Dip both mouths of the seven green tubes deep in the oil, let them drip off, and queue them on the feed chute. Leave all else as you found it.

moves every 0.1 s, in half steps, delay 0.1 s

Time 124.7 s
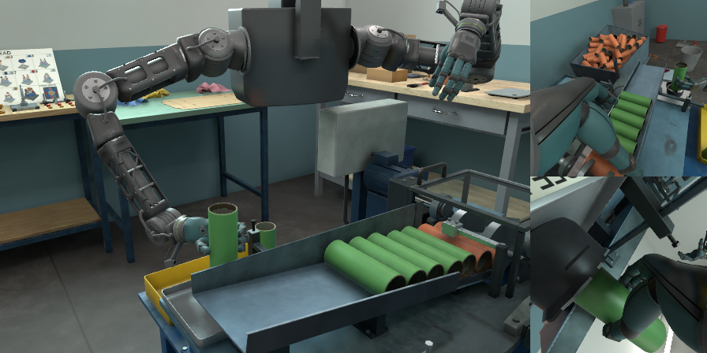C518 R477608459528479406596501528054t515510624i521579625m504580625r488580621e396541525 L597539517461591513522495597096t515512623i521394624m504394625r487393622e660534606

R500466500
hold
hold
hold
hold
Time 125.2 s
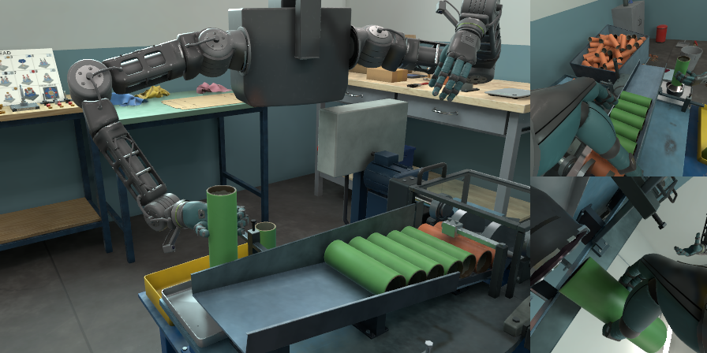C518 R477600459528479406596501528054t515511625i521579626m504580625r488580621e393536528 L597539517461591513522495598096t515512623i521394624m504394625r487393622e660534606

hold
hold
hold
hold
Rt501516498
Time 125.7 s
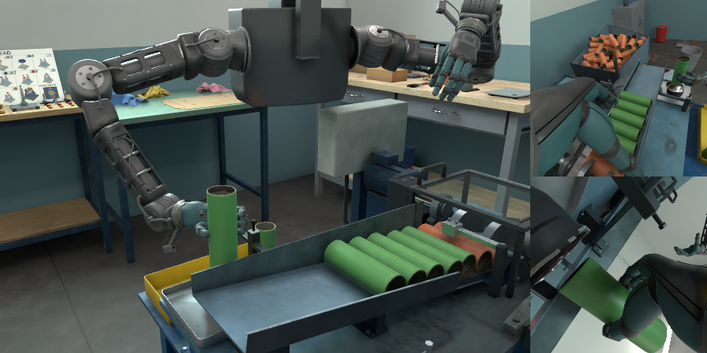C518 R477600459528479406596501528054t515511625i521579626m504580625r488580621e393536528 L597539517461591513522495597096t515512623i521394624m504394625r487393622e660534606

hold
hold
hold
hold
hold
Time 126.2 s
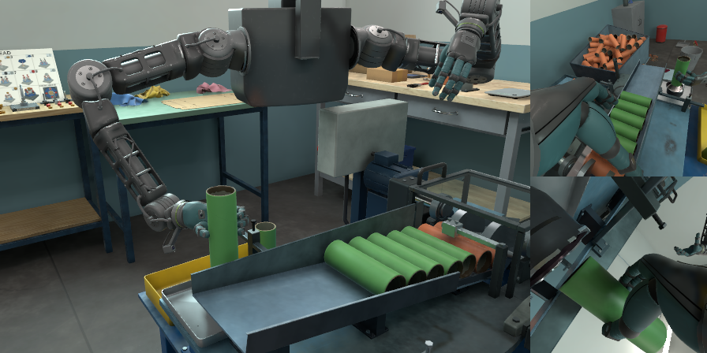C518 R477600459528479406596501528054t516511624i521579626m504580625r488580621e393536528 L597539517461591513522495597096t515512623i521394624m504394625r487393622e660534606

hold
hold
hold
hold
hold
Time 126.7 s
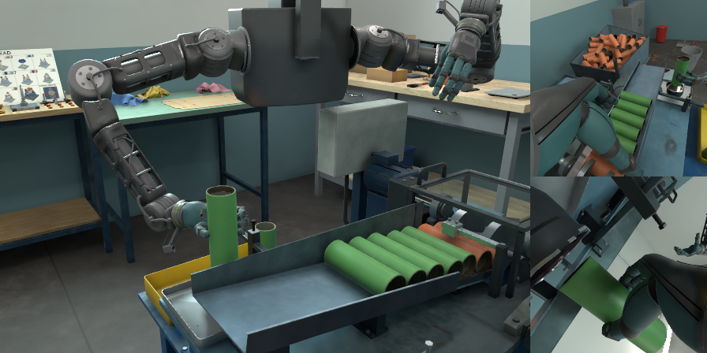C518 R477600459528479406596501528054t516511624i521579626m504580625r488580621e393536528 L597539517461591513522495597096t515512623i521394624m504394625r487393622e660534606

hold
hold
R506486495513486498500
R513472487522470496500t499515499i500492499
R519462479531460496500
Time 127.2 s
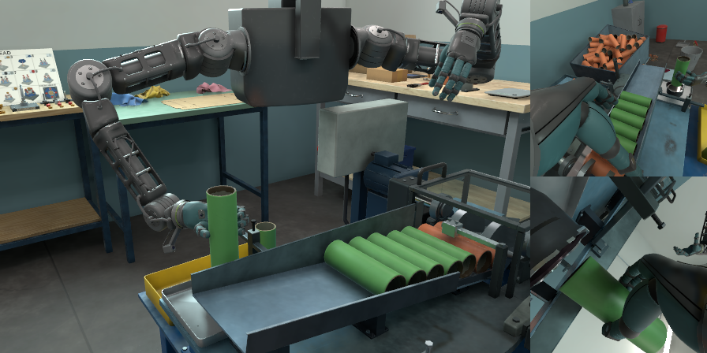C518 R478599459531481407595500532054t516511624i521579626m504580625r488580621e393535528 L597539517461591513522495597096t515512623i521394624m504394625r487393622e660534606

R522460478536454496500
R526460476539452498500
R528462475542452499500
R532462471546450502500
R539464467547448505500e535510445
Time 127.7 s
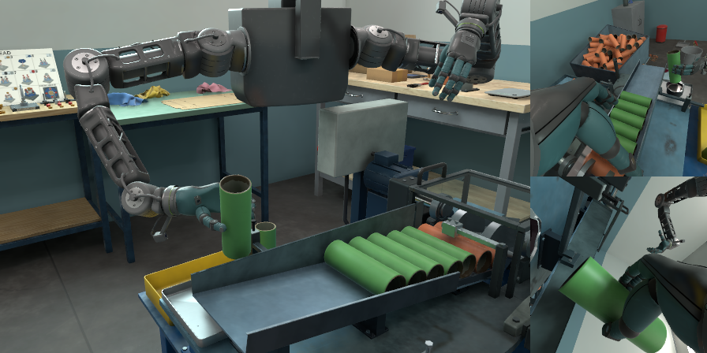C518 R485589453568509427573480565054t515511625i521579626m504580625r488580621e393531526 L597539517461591513522495598096t515512623i521394624m504394625r487393622e660534606

R552466461552448514500e552510425
R567468455556450523500e573508408
R589484451557460543500e594498397
R606504449553470565500
R612524455546490580500
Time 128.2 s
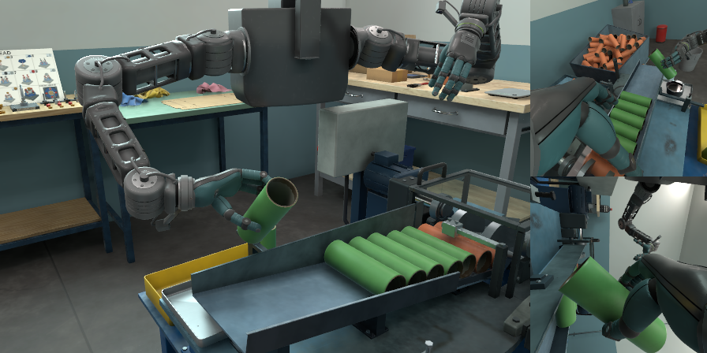C518 R501583445584545469550459576054t515510625i521579626m504580625r488580621e408532508 L597539517461591513522495597096t515512623i521394624m504394625r487393622e660534606

R606540465541508587500
R584562480529522581500
R564578490519528569500
R538582499511524544500
R521574501505514524500e551508486
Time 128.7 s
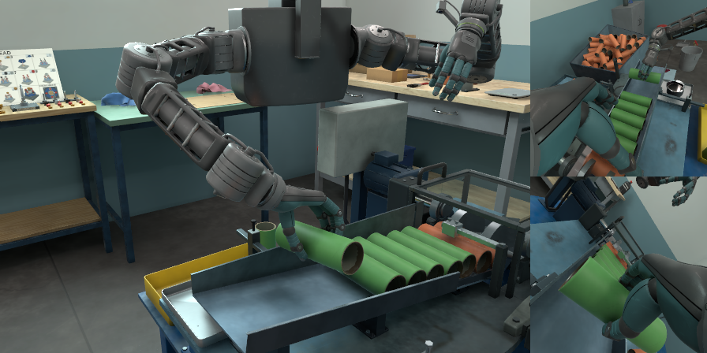C518 R524598439534594490577479561054t515510625i521579626m504580625r488580621e438524489 L597539517461591513522495597096t515512623i521394624m504394625r487393622e660534606

R507558501504506512500
R504542500
R500534500500502500500
R498530501
R498518501
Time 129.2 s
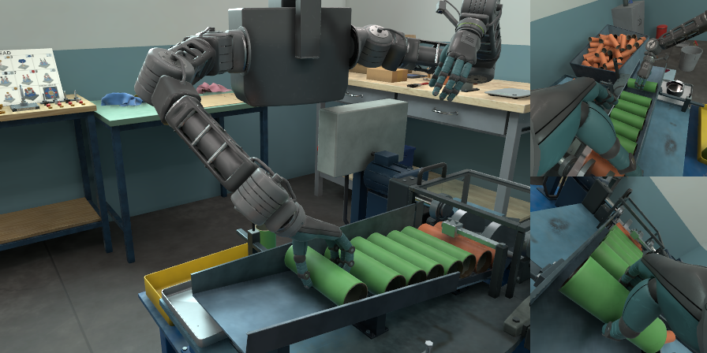C518 R527613439522597492583486554054t515510625i521579626m504580625r488580621e447529487 L597539517461591513522495597096t515512623i521394624m504394625r487393622e660534606

hold
hold
hold
R498504501501500502500t500512499i500495499m500496500r500498500
Rt500504500i500498500m500499500r500499500
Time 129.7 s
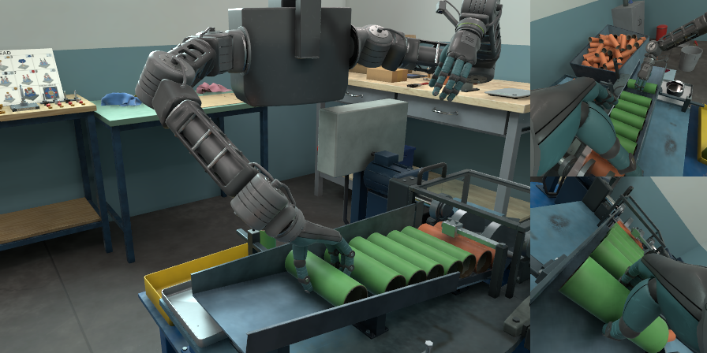C518 R527614439522597491583486554053t515511625i521579626m504580625r488580621e447529487 L597539517461591513522495597096t515512623i521394624m504394625r487393622e660534606

R498500501t500499500i500501500m500501500r500501500
R498494501t500497500i500503500m500503500r500503500
R497470504502500499500t500495500i500505500m500505500r500505500
R495440512504500496500t500485500i500518500m500516500r500516500
R485416532515502486500t500487500i500515500m500514500
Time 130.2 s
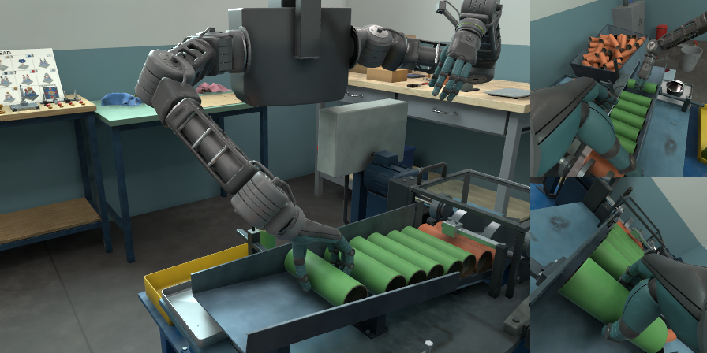C518 R527612439522597492583486554060t515507625i521582625m504583626r488583621e446528487 L597539517461591513522495597096t515512623i521394624m504394625r487393622e660534606

R473410558529504477500t500493499i500510499
R461424584540508469500
R453444604550512462500t500502500
R448468615559518462500
R445484619565524465500i500499500e403532566
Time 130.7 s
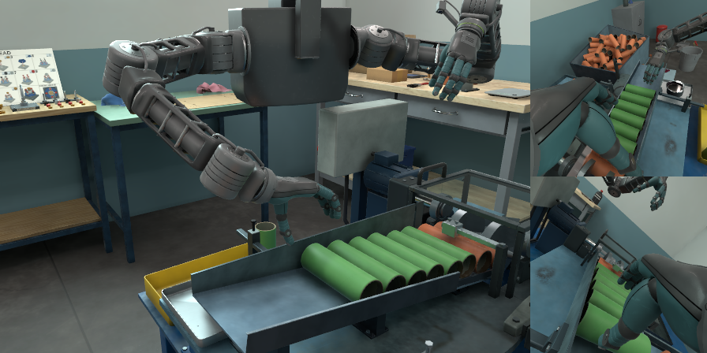C518 R520592456542589515579455542085t515497624i521597625m504597626r488597621e425524494 L597539517461591513522495598096t515512623i521394624m504394625r487393622e660534606

R444502620571528471500e412526571
R443514618571530476500e422524572
R444528620568532484500
R445536619562530489500
R448542620555528495500
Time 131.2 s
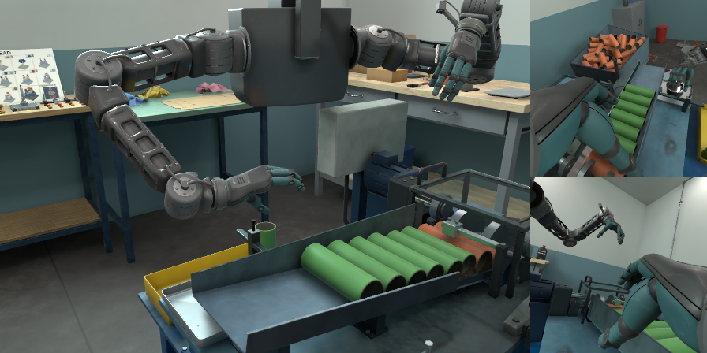C518 R504592491570554546568429481084t515497625i521596625m504597626r488597621e399531517 L597539517461591513522495598096t515512623i521394624m504394625r487393622e660534606

R451546616548526498500
R453556613545524500500
R456566609543522501500
R461580600543518505500
R466592589542516508500
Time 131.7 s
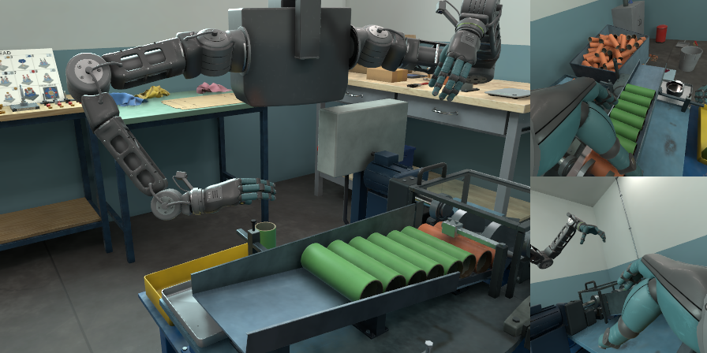C518 R493604517581535548559443442084t515497625i521596625m504597626r488597621e393533527 L597539517461591513522495598096t515512623i521394624m504394625r487393622e660534606

R470608571542514513500
R475616557543512514500e530572488
R482622540541508515500
R487618529538506514500
R496600513531504513500
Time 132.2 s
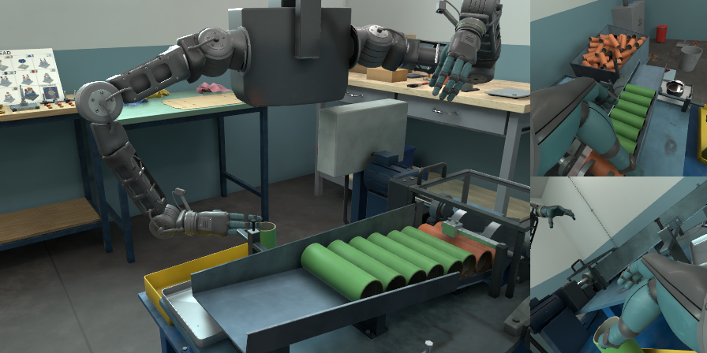C518 R486632535584524549554476419084t515497625i521596625m504597626r488597621e399548524 L597539517461591513522495597096t515512623i521394624m504394625r487393622e660534606

R498580505524502513500
R497562499518500509500
R497548499513500507500
R499528498507502505500
hold
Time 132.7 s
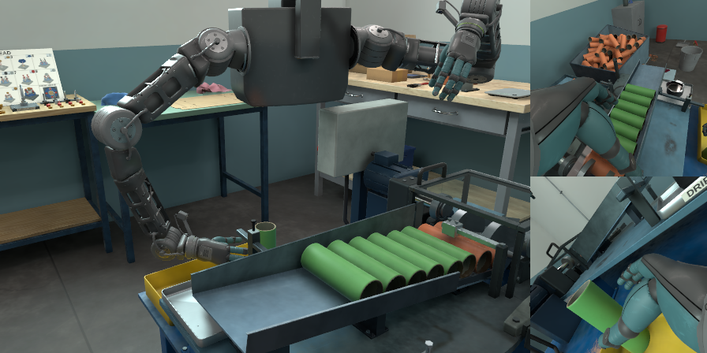C518 R485653537583520552553499415084t515497625i521596625m504597626r488597621e408562523 L597539517461591513522495597096t515512623i521394624m504394625r487393622e660534606

R500500500500500500500
hold
hold
R519510506t500504500i500493501m500495500r500494500
R537520515e522524496
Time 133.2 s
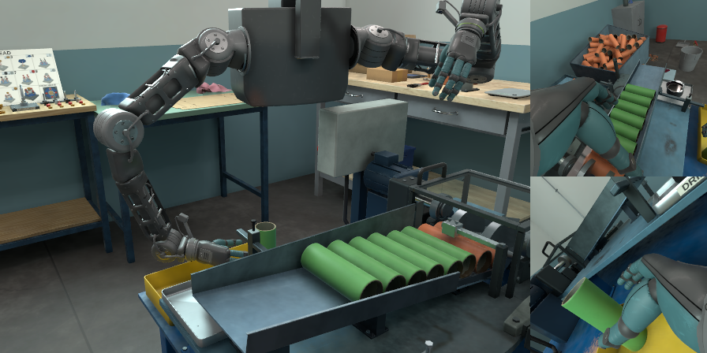C518 R485653537583520552553500415084t515497625i521596625m504597626r488597621e408562523 L597539517461591513522495597096t515512623i521394624m504394625r487393622e660534606

R551524522t500504500i500495500r500494500e528530497
R549522522499500503500t500504500m500496500e525528501
R539514521m500499500e517520503
R529508517m500498500
R516504510t500504500i500497500
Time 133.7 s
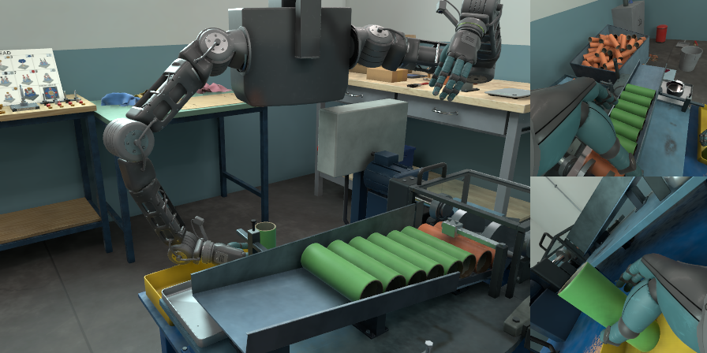C518 R496658542583521552553500415071t515503625i521589625m504590626r488590621e414569523 L597539517461591513522495598096t515512623i521394624m504394625r487393622e660534606

Rt500499500i500499500m500500499
Rt500499500m500499500
Rt500499500i500501500
Rt500505500i500494500m500494500r500494500
Rt500511500i500488500m500488500r500487500
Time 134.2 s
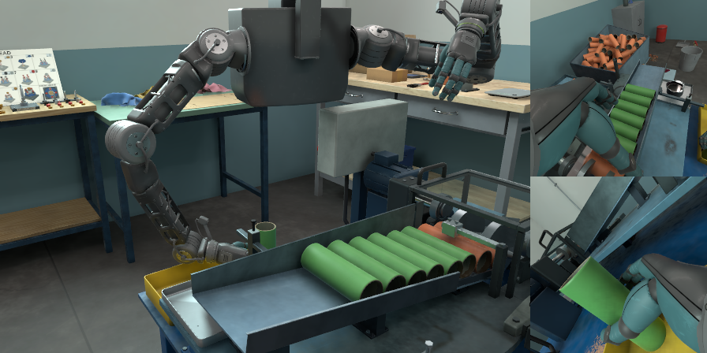C518 R498659543583521552553500415070t515504625i521588625m504589625r488590621e415570523 L597539517461591513522495597096t515512623i521394624m504394625r487393622e660534606

Rt500511500m500488500
Rt500509500i500495500m500495500r500495500
Rt500502500i500499500m500501500r499500500
Rt500509499i500497499m500500499
Rt501514498i500494499m500498499r500499500
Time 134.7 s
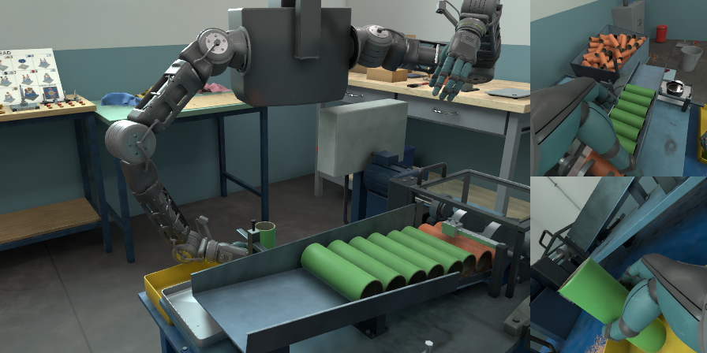C518 R498659543583521552553500415057t515509625i521580625m504581626r487581621e415570523 L597539517461591513522495597096t515512623i521394624m504394625r487393622e660534606

Rt501515498i500493499m500496499
R500496500t500515498i500490499m500494499
R500470500
R498440496500502500500t500514499r500498500
R491406491498504501500
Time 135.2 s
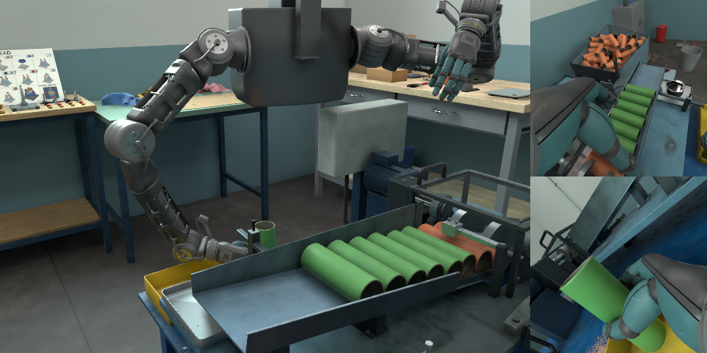C518 R498655543583521552553500415054t515511624i521580625m504581625r487581622e411565523 L597539517461591513522495597096t515512623i521394624m504394625r487393622e660534606

R479388484496508502500
R457388468495516503500
R436402452491522504500
R422420438487528506500
R415432428487532506500
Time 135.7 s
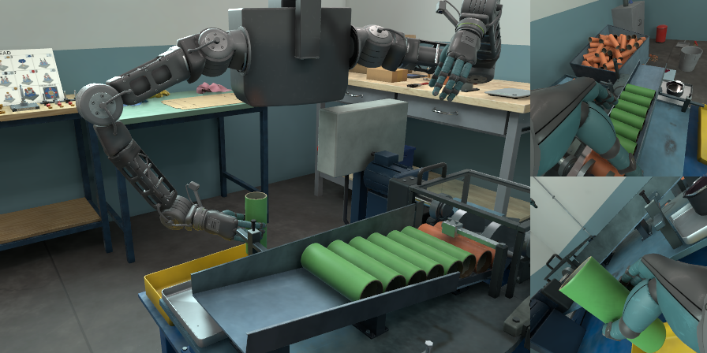C518 R490631536587526542544498410054t515511624i521579625m504580625r487580622e395544528 L597539517461591513522495598096t515512623i521394624m504394625r487393622e660534606

R414442422487534506500
R419446418489534505500
R430444410493536504500
R443438403496536502500e483442546
R465434399502532499500e487450546
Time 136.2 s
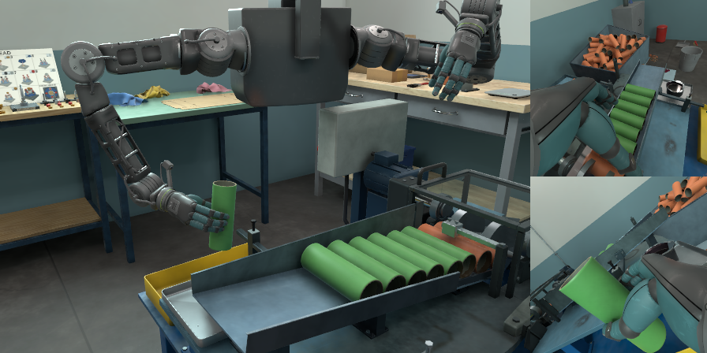C518 R469615514593534512516490402054t515511624i521579625m504580625r487580622e386522540 L597539517461591513522495598096t515512623i521394624m504394625r487393622e660534606

R488434396507530496500
R513440391510526493500
R530450385510522488500
R539466382507518487500
R540482384504516487500
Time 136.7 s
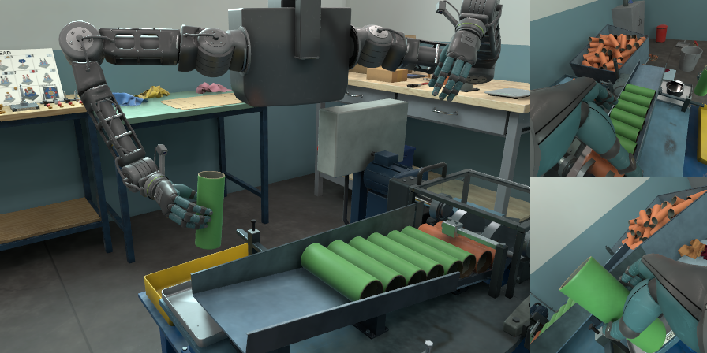C518 R468598483595529489490497401054t515511624i521579625m504580625r487580622e385517545 L597539517461591513522495598096t515512623i521394624m504394625r487393622e660534606

R537496399502514490500
R529504419501510493500
R522508437499508494500
R516510452500506496500
R509506473499504498500
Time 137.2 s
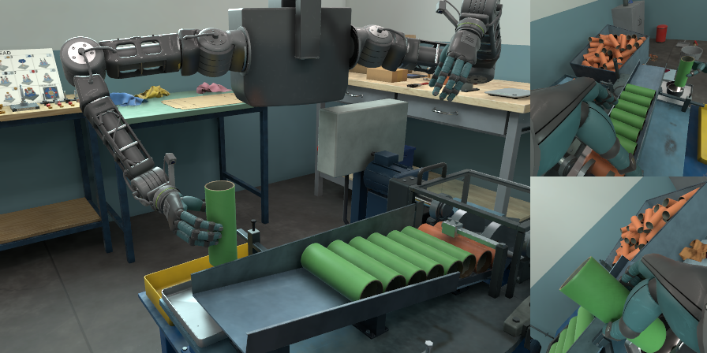C518 R476597462596522482481500402054t515511624i521579625m504580625r487580622e388525535 L597539517461591513522495597096t515512623i521394624m504394625r487393622e660534606

hold
hold
hold
hold
hold
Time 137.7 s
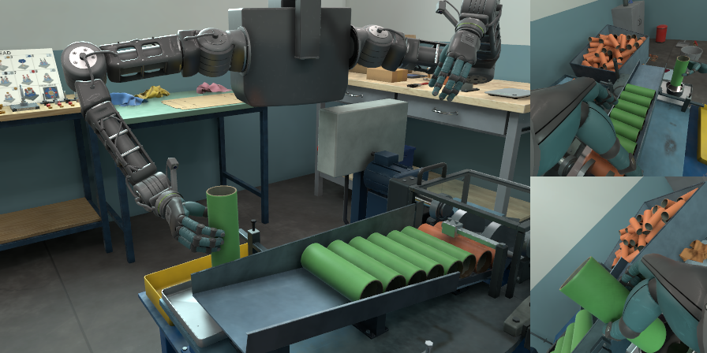C518 R477598458596521480479500402054t515511624i521579625m504580625r487580622e389527533 L597539517461591513522495597096t515512623i521394624m504394625r487393622e660534606

R498522501
R496544502502498499500
R496560502
R498560501
R500554500
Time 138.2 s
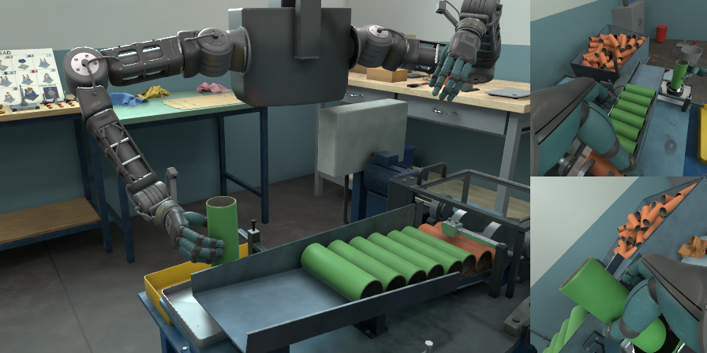C518 R476605458596520481480501402054t515511624i521579625m504580625r487580622e391530530 L597539517461591513522495598096t515512623i521394624m504394625r487393622e660534606

R501544502501500502500t500515499i499491500r501498500
R500536500
R498530501
R500520500
R500504500
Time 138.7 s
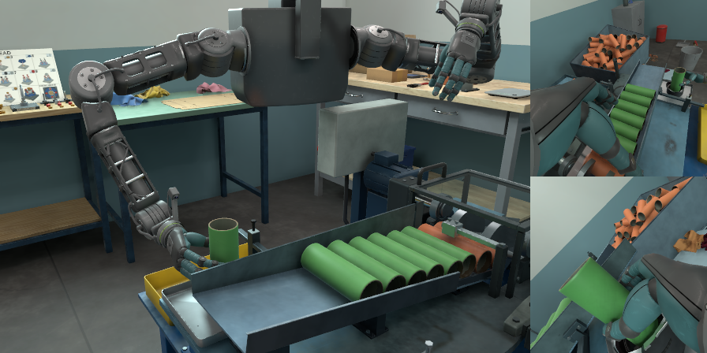C518 R476617459596521481480501402054t515511624i521579626m504580625r488580622e395537525 L597539517461591513522495597096t515512623i521394624m504394625r487393622e660534606

R500476500
R499450498
R499434498
R499426498
R500432500
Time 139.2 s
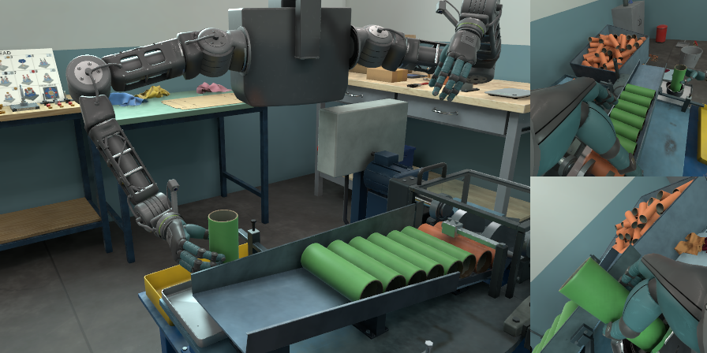C518 R476609458596521481480501402054t515511625i521579626m504580625r488580622e392533528 L597539517461591513522495597096t515512623i521394624m504394625r487393622e660534606

R500444500
R502468499
R500488500
R500498500499500498500
hold
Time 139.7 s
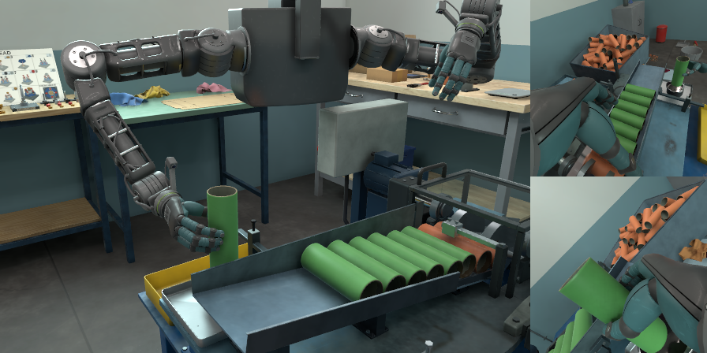C518 R476598459596521481480501402054t515511625i521579626m504580625r488580622e389526534 L597539517461591513522495598096t515512623i521394624m504394625r487393622e660534606

hold
hold
hold
R500500500497500504500
R503498501485498519500
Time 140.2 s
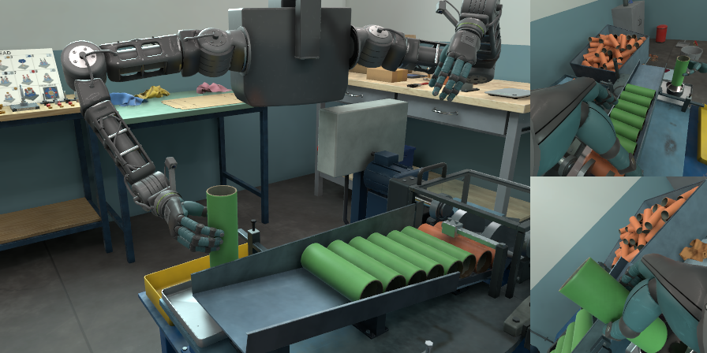C518 R476598459596521481480501402054t515511625i521579626m504580625r488580622e389526534 L597539517461591513522495597096t515512623i521394624m504394625r487393622e660534606

R504496503469498536500
R504494504449496555500
R505496506436494570500
R508496507427492579500
R510498506424492580500
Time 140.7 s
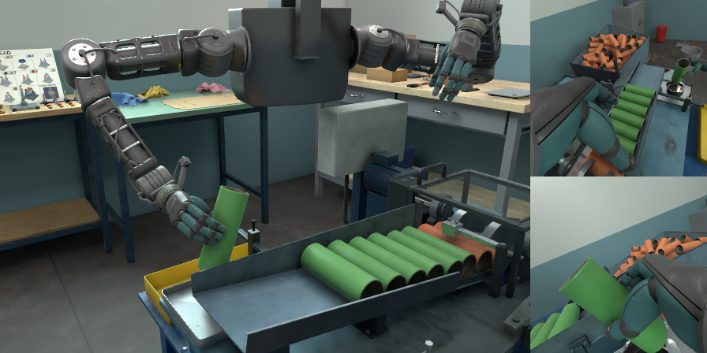C518 R477598459584546472490463408054t515511625i521579626m504580625r488580622e388525535 L597539517461591513522495597096t515512623i521394624m504394625r487393622e660534606

R510500506421492580500
R509504509420492578500
R507506510418492577500
R506508508418492577500
R505510506419494574500
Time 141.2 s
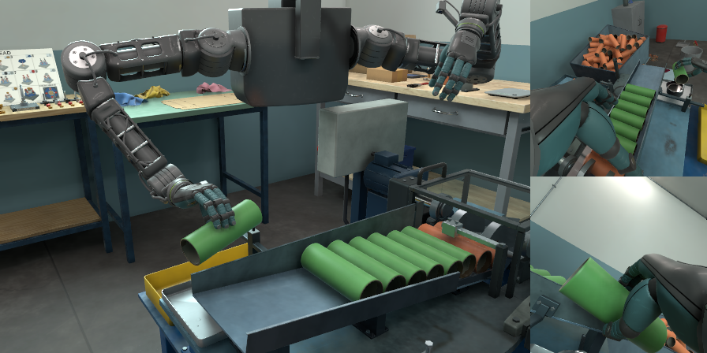C518 R477599460543558431545420460054t515511625i521579626m504580625r488580622e389528533 L597539517461591513522495597096t515512623i521394624m504394625r487393622e660534606

R504510504418494572500
R503512505416492573500e513522478
R499512503415492571500e515520477
R499510498416492569500e514520479
R497514499420494564500e513520482
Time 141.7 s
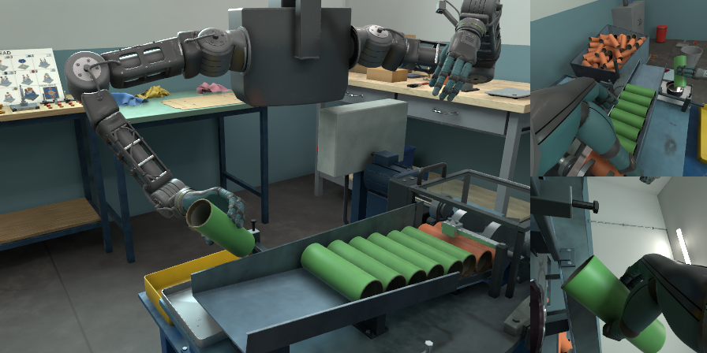C518 R477600460523519405586450511053t515511625i521579626m504580625r488580622e392532529 L597539517461591513522495597096t515512623i521394624m504394625r487393622e660534606

R497510499436494552500
R499504498453496537500
R499502498474498520500
hold
hold
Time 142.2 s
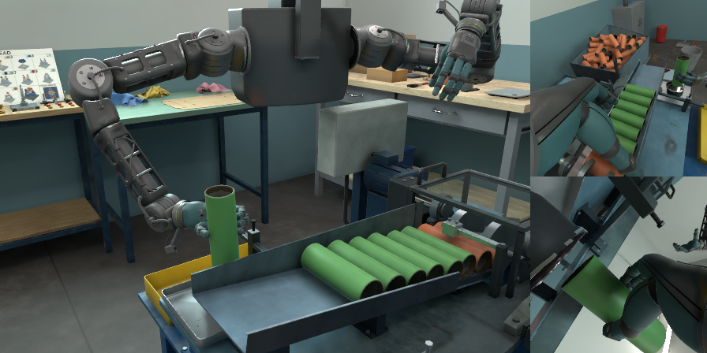C518 R477600459527479406596499528053t515511625i521579626m504580625r488580622e394535526 L597539517461591513522495597096t515512623i521394624m504394625r487393622e660534606

R499522498498500501500
R498544496495500503500
R499560498
R500562500
R501556502t501516498m500496500r499498499
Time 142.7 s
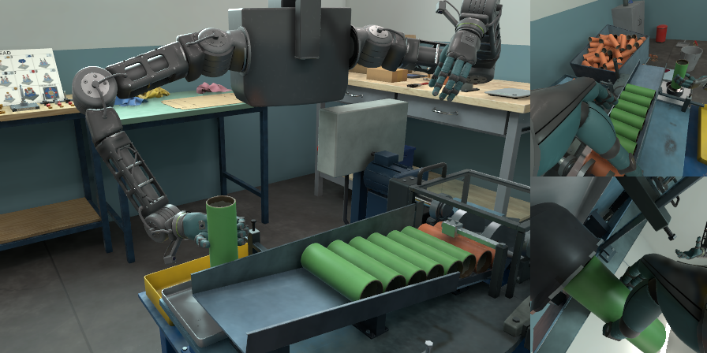C518 R477608459528477407596501528053t515511625i521579626m504580625r488580622e397540523 L597539517461591513522495598096t515512623i521394624m504394625r487393622e660534606

R500544500
R500536500
R500530500
R500520500500500500500
R500504500
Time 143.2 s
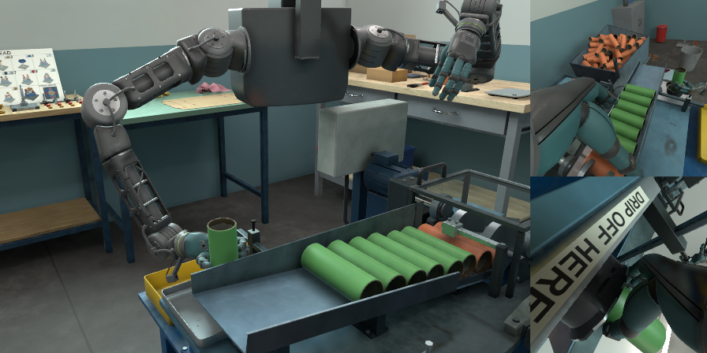C518 R477619459528477407596501528053t515511624i520579626m504580625r487580621e403549520 L597539517461591513522495597096t515512623i521394624m504394625r487393622e660534606

R499476498
R499452498
R499434498t499515499
R500428500
R500432500
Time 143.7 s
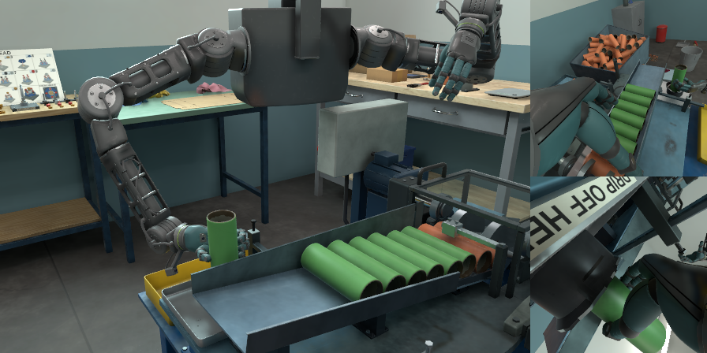C518 R477610459527477407596501528053t515511624i520579626m504580625r487580621e397541523 L597539517461591513522495597096t515512623i521394624m504394625r487393622e660534606

R500444500
R500466500
hold
hold
hold
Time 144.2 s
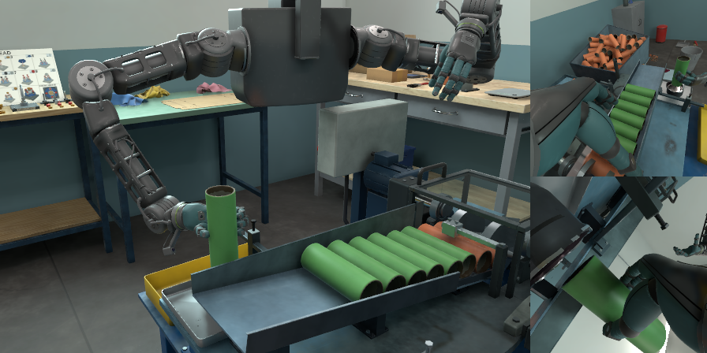C518 R477600459528477407596501528053t515511625i520579626m504580625r487580621e394536526 L597539517461591513522495598096t515512623i521394624m504394625r487393622e660534606

hold
hold
hold
hold
hold
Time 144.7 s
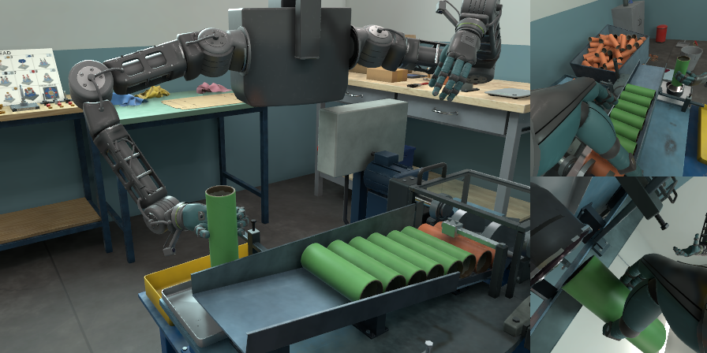C518 R477600459528476407596501528053t515511625i520579626m504580625r487580621e394536526 L597539517461591513522495597096t515512623i521394624m504394625r487393622e660534606

hold
hold
hold
hold
hold
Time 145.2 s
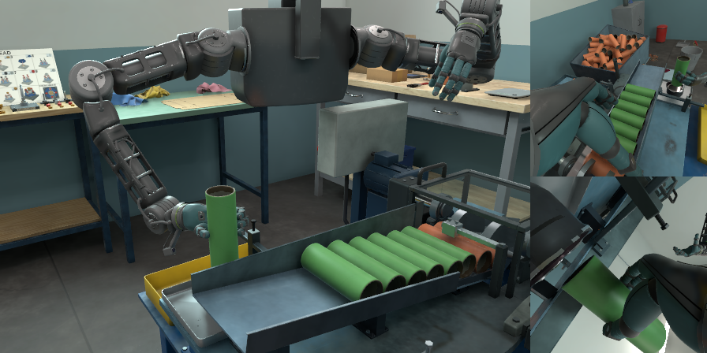C518 R477600459528476407596501528053t515511625i520579626m504580625r487580621e394536526 L597539517461591513522495597096t515512623i521394624m504394625r487393622e660534606

hold
hold
hold
hold
hold
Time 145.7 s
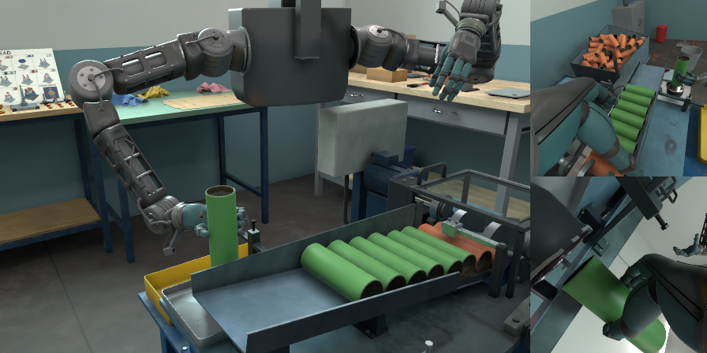C518 R477600459528476407596501528053t515511625i520579626m504580625r487580621e394536526 L597539517461591513522495597096t515512623i521394624m504394625r487393622e660534606

hold
hold
hold
R502498499
R504488494510488497500
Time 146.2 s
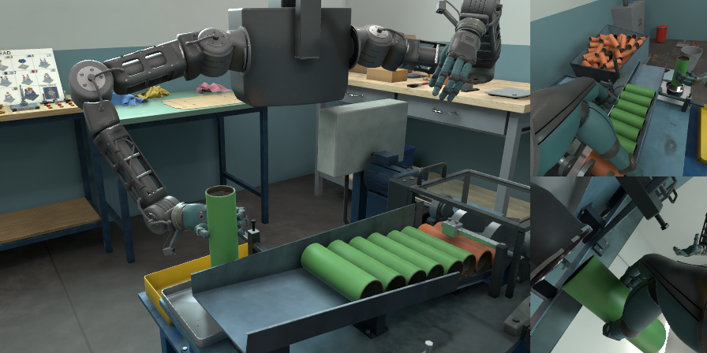C518 R477600459528476407596501528053t515511625i520579626m504580625r487580621e394536526 L597539517461591513522495597096t515512623i521394624m504394625r487393622e660534606

R508476485521472496500
R512466479531460496500
R512462474536454496500
R515462472539452498500
R519464471542450499500t498515498i501491498r500499500
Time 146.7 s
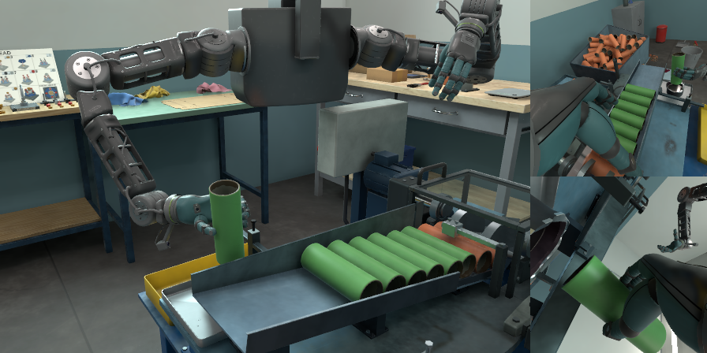C518 R480594455554495416584489554053t515511625i520579626m504580625r487580621e392530527 L597539517461591513522495598096t515512623i521394624m504394625r487393622e660534606

R523464466546450502500e522496460
R529464463549448505500e535500445
R538462454552448514500
R549470446555448526500t501516498
R569482437555458547500
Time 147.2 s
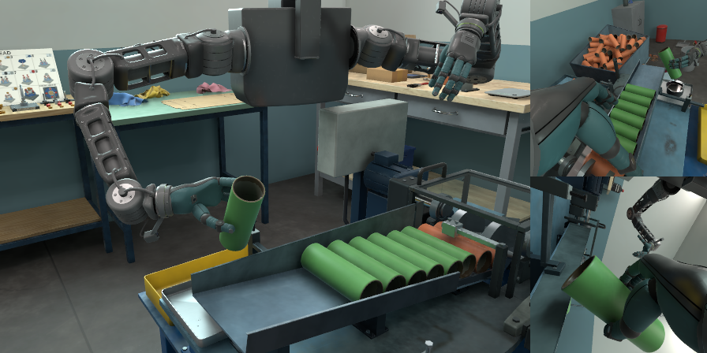C518 R488586448582524448558467575053t513511624i522578625m504580625r487580621e399530517 L597539517461591513522495597096t515512623i521394624m504394625r487393622e660534606

R583498434550472569500
R589516440544494583500e613452412
R581532451538512586500e614444428
R564554466529524575500t501515499i499492499
R547572479520528562500
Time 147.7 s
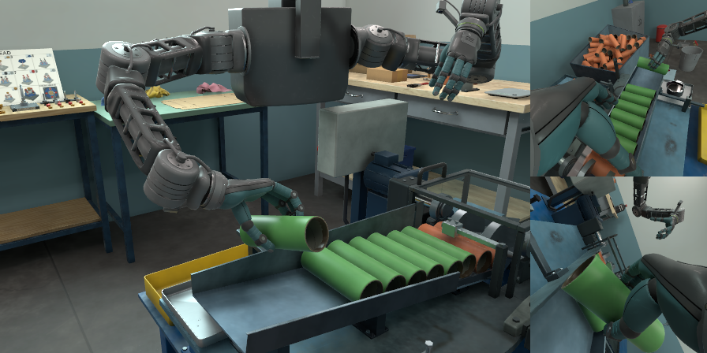C518 R507589434557581484564468570053t514511624i522579625m504580625r487580621e427523493 L597539517461591513522495598096t515512623i521394624m504394625r487393622e660534606

R527578491512522541500
R514570497504512522500
R504556500502506508500e516532496
R503540501500502504500
R500532500
